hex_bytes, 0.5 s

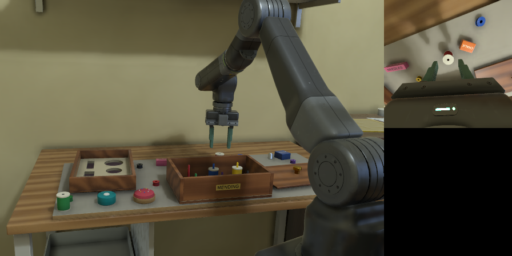R 113 335 1232, 0 100 0, 100 0 4, 50. Base. Camera 421, 1 22 98, 100 -4 0

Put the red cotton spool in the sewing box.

8018059A08008008008A7800800800
